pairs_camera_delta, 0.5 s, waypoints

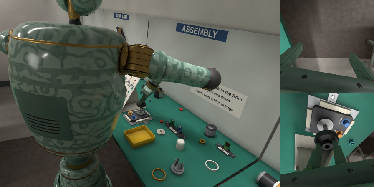R 12 46 1068, -42 70 57, -50 35 -79, 25. L -558 -123 1167, -8 90 44, -98 0 -19, 110. Base. Camera 623, 8 -90 -44

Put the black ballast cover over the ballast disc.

R: position x=-1 y=+12 z=+5 rotation rx=-0.2 ry=+0.3 rz=+0.3 grip=-6 | L: position x=+0 y=+0 z=+0 | base forward=+0 left=+0 turn_left=+0.0
